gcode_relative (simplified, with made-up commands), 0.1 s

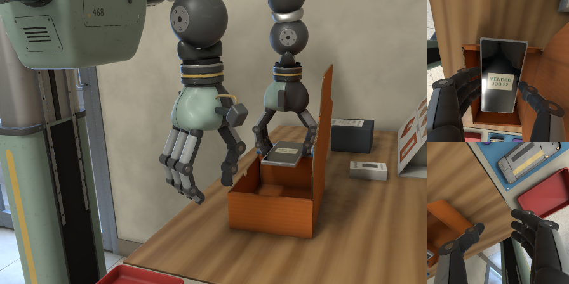R 440 -248 913, 0 0 -100, -54 -84 0, 48, tips 0 -34 145, 23 32 147, 0 32 147, -23 32 147. L 488 67 876, -4 0 -100, 100 -1 -4, 67, tips 0 47 145, 23 -39 147, 0 -38 147, -23 -38 147. Base. Camera 662 -759 1135, -37 89 -28, 93 37 -5

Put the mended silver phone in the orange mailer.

T1 G91 G1 X0.0 Y0.0 Z0.0 A0.1 B0.0 C0.0 S48.0
T2 G91 G1 X0.5 Y-15.6 Z-2.5 A-0.2 B0.0 C0.6 S52.9
